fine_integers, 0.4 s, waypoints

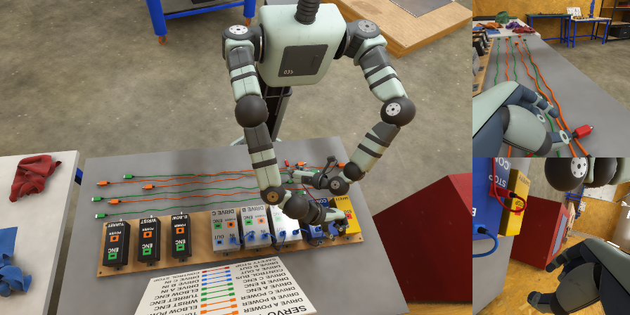R 666 31 1014, 66 38 -65, -46 89 5, 20, tips 13 17 104, 13 62 105, 6 36 62, -8 34 55. L 369 -3 880, -74 -2 -67, -3 100 0, 11, tips 13 -22 104, 13 -56 105, 5 -36 63, -8 -34 56. Base. Camera 793 -331 1778, -48 10 -87, 13 99 4
66588,3077,101360,-5153,22451,3085,2020,1298,1659,10429,1280,6230,10495,551,3647,6242,-833,3365,5537,36871,-331,87995,357,-23012,177,1146,1264,-2221,10435,1301,-5629,10516,515,-3623,6279,-831,-3363,5570,0,0,0

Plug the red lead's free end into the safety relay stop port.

66548,3094,101387,-5156,22451,3080,2059,1286,1670,10429,1193,6273,10520,551,3650,6254,-835,3364,5546,32980,-955,85390,270,-23127,117,1054,1273,-2250,10468,1238,-5689,10561,506,-3633,6208,-830,-3416,5543,-38,-72,5
